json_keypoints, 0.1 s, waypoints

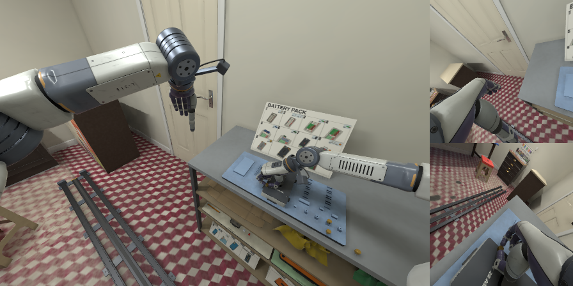R 478 -334 41, 0 0 -100, 61 79 0, 3, tips 17 34 106, 18 58 108, 6 46 63, -10 42 56, -22 42 51. L 588 -39 341, 0 0 -100, -100 0 0, 96, tips 15 12 123, 21 -106 124, 4 -106 125, -13 -107 122, -28 -104 102. Base. Camera 134 -19 561, 79 -18 -58, -23 -97 0
{"right": {"points": [478.9, -333.7, 160.6, 471.3, -343.0, 40.7, 485.4, -325.0, 40.6], "thumb": [17.4, 33.9, 105.9], "index": [18.4, 58.1, 107.5], "middle": [6.0, 45.5, 63.0], "ring": [-10.0, 42.1, 56.1], "little": [-22.0, 42.0, 50.6]}, "left": {"points": [588.1, -39.2, 461.5, 530.1, -39.3, 341.5, 646.1, -39.3, 341.5], "thumb": [15.0, 12.0, 123.1], "index": [21.1, -105.7, 124.2], "middle": [4.0, -106.2, 125.3], "ring": [-12.6, -106.9, 121.5], "little": [-28.2, -104.4, 102.2]}, "base": [0.0, 0.0, 0.000]}

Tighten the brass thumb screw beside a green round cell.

{"right": {"points": [479.1, -334.7, 160.1, 470.7, -340.8, 40.1, 485.8, -327.7, 40.0], "thumb": [17.8, 39.0, 103.7], "index": [19.3, 52.9, 104.5], "middle": [6.1, 45.2, 63.2], "ring": [-10.1, 42.4, 55.9], "little": [-21.5, 41.6, 50.7]}, "left": {"points": [588.9, -39.6, 461.2, 530.9, -39.6, 341.2, 646.9, -39.6, 341.2]}, "base": [0.4, 0.3, -0.001]}
